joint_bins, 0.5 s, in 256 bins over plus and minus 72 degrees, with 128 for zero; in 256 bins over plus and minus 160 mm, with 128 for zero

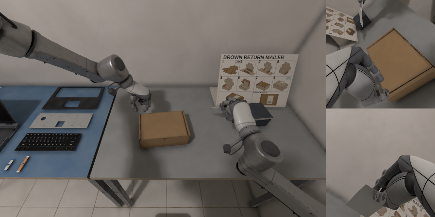R joints -2 46 -31 128 -45 -41 80, 558 -254 208, 79 8 -61, 60 6 79, 0, tips 17 43 133, 25 56 134, 7 56 135, -11 47 60. L joints 101 48 -131 91 -19 26 102, 606 104 145, -2 14 -99, -10 99 14, 9, tips 16 -32 134, 16 -68 135, 7 -47 80, -11 -43 71. Torso joints 760. Base. Head 0 47. Camera 135 -1 658, 68 0 -73, 0 -100 0

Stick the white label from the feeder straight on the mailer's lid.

144 100 103 124 116 105 112 0 127 128 128 128 128 128 128 128 128 128 128 128 128 128 128 128 128 128 128 24 128 128 128 128 128 128 128 128 128 128 128 128 129 128 128 128 128 128
